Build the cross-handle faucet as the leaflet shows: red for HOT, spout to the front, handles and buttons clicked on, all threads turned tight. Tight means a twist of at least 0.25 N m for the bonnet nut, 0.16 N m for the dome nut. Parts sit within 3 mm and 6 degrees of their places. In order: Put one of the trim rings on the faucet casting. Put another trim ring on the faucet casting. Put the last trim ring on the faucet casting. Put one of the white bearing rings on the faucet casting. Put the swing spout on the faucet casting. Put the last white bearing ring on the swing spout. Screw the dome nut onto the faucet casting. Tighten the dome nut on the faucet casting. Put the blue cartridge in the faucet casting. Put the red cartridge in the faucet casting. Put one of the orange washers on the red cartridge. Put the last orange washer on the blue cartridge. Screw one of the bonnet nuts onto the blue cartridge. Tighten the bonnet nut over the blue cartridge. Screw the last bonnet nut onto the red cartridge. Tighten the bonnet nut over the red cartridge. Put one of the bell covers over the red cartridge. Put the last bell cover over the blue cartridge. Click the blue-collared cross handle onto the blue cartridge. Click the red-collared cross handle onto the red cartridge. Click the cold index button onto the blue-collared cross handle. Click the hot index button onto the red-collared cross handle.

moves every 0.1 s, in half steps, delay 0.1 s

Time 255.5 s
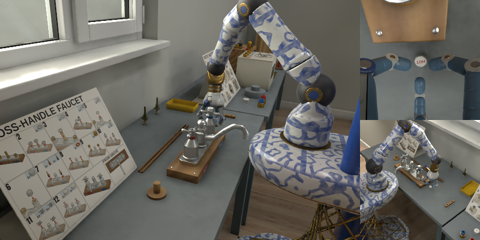C522 R545629553502599486445513583030t500477633i520511633m480511633e560504512

R500528500492514497500
R502524499
R502514499
hold
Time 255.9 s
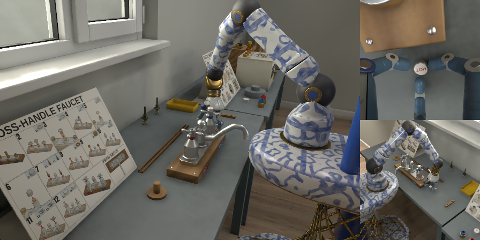C522 R545635552503598479455520587030t500477633i520511633m480511633e557510516

R500500500
hold
Rt500504500i497499500m503499500
Rt500506500i495498500m505498500
Rt500506500i495497500
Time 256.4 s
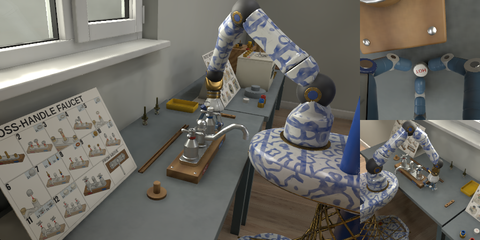C522 R545636552503598480455519587027t500479633i519511633m481511633e557510516

Rt500504500i495497500m504497500
Rt500503500i495497500m504497500
Rt500499500i499499500m500499500
Rt500501498i496498497m504498497
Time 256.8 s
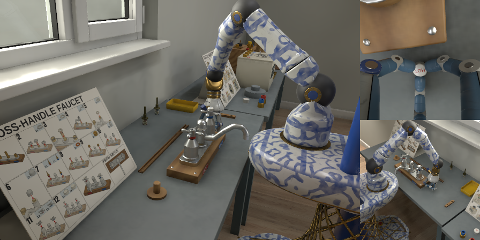C522 R545636552503598480455519587018t500483633i514508634m485509633e557510516

Rt500504496i493496494m507496494
R500498500t500506496i491495493m509496494
R500478500t500505497i493496495m508496495
R499454498t500504498i495497497m506497497e510474477
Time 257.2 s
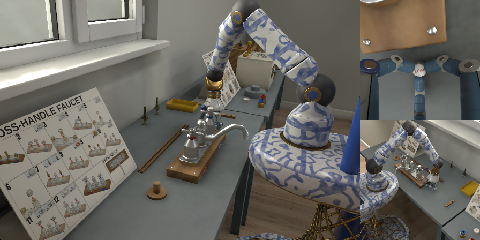C522 R545635552503598480455520587018t500483632i514508632m485508632e557510516

R498428494501496502500e520460462
R497408486501490502500t500504497m507497496
R493396477501480502500t500505497i493497496m507496495
R489392466503468501500t500506496i492496495m508496494
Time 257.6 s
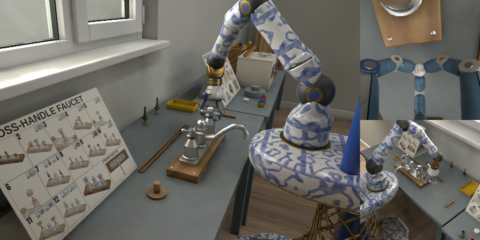C522 R544619550502598481450518585018t500483632i514508632m485508633e562502509

R482398453504456500500m509495494
R477406440504448499500
R472418427504440499500
R466428417502434499500
